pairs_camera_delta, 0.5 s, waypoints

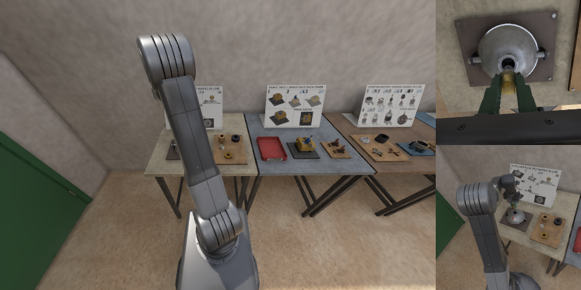R -196 -97 822, 0 71 70, 100 -1 1, 19. Camera 1537, 0 -71 -71

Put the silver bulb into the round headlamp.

position x=+0 y=+17 z=+14 grip=-19
